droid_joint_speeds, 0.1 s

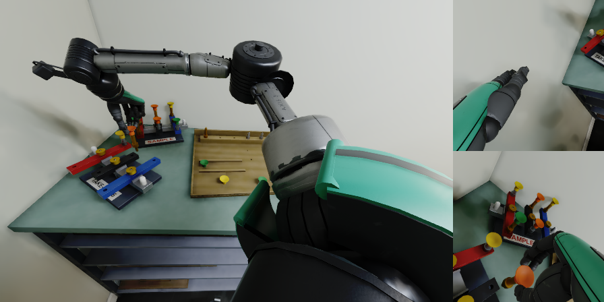R joints 126 41 -115 89 74 -89 96, 600 -268 1046, 0 -1 -100, 62 -79 1, 27, tips 15 25 125, 24 67 125, 7 68 125, -10 43 56, -22 41 51. L joints 121 51 -68 124 89 -105 71, 392 126 1190, 0 1 -100, -100 0 0, 29, tips 55 -104 74, 27 -143 97, 4 -154 102, -18 -145 97, -39 -120 88. Torso joints 236. Base. Head -55 31. Camera 111 -73 1303, 41 -70 -58, -81 -57 11

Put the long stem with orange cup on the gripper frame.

[-0.05, -0.10, 0.04, -0.07, 0.01, -0.02, 0.03, 0.87, 0.000, 0.000, 0.000, 0.000, 0.000, 0.000, 0.000, 0.000, 0.000, 0.000, 0.000, 0.000, 0.000, 0.000, 0.000, 0.00, 0.00, 0.00, 0.00, 0.00, 0.00, 0.00, 0.69, 0.000, 0.000, 0.000, 0.000, 0.000, 0.000, 0.000, 0.000, 0.000, 0.000, 0.000, 0.000, 0.000, 0.000, 0.000, 0.000, 0.000, 0.000, 0.00, 0.00, 0.00]
